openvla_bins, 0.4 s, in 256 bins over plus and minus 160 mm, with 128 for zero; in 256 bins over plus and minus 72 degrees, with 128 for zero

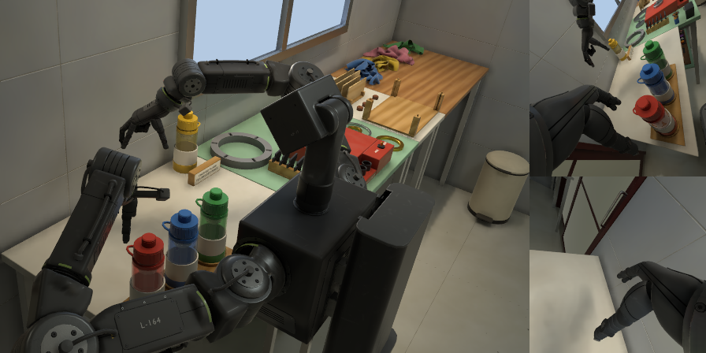R -293 -78 1345, -13 85 51, -98 -3 -20, 81, tips 13 -11 103, 20 89 104, 6 90 105, -8 34 56, -18 33 50. L -263 91 1057, -13 85 52, 15 53 -83, 68, tips 12 1 106, 21 -80 107, 7 -78 108, -8 -34 53, -18 -33 47. Base. Camera 1736, 13 -85 -51

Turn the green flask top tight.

128 128 128 128 128 128 255 128 128 128 128 128 128 128 128 128 128 128 128 128 128 128 114 126 96 129 123 125 255 128 128 128 128 128 128 128 125 128 128 128 128 128 128 128 128 128 128
